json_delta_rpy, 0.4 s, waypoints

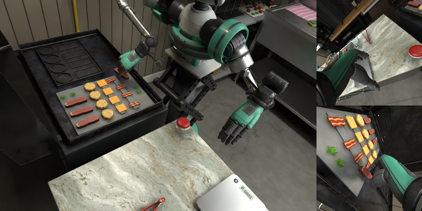R 380 -107 59, 8 -42 -91, 99 10 4, 13, tips 16 28 125, 15 68 126, 7 44 69, -10 41 61, -22 40 55. L 322 495 194, 0 0 -100, -100 0 0, 96, tips 15 12 123, 21 -106 124, 4 -106 125, -13 -107 122, -28 -104 102. Base. Camera 943 668 848, -52 -46 -72, -76 64 14

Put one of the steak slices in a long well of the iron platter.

{"right": {"position": {"x": 31.1, "y": -135.8, "z": 9.6}, "rotation": {"roll": 0.1, "pitch": -0.3, "yaw": 25.8}, "grip": 0.00, "thumb": {"thumb_x": 0.4, "thumb_y": 6.0, "thumb_z": -1.2}, "index": {"index_x": 0.7, "index_y": -6.1, "index_z": -1.3}, "middle": {"middle_x": 0.0, "middle_y": 0.0, "middle_z": -0.6}, "ring": {"ring_x": 0.0, "ring_y": 0.1, "ring_z": -0.2}, "little": {"little_x": 0.2, "little_y": 0.0, "little_z": 0.0}}, "left": {"position": {"x": -0.1, "y": 0.1, "z": -0.1}}}
